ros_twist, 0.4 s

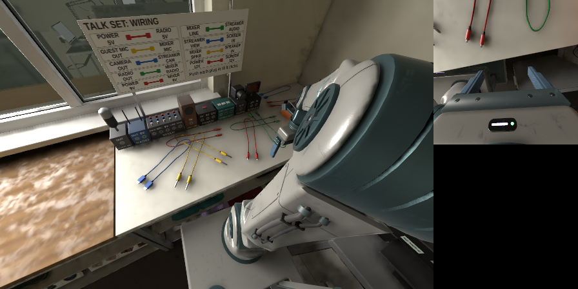R 250 -241 105, 0 0 -100, 0 -100 0, 98. Base. Camera -2 125 548, 62 -21 -75, -32 -95 0

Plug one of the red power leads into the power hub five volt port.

twist: {linear: {x: 0.080, y: 0.175, z: -0.007}, angular: {x: 0.00, y: -0.20, z: -0.13}}
gripper: {position: 0.030}
cmd_vel: {linear: {x: 0.000, y: 0.000}, angular: {z: 0.000}}
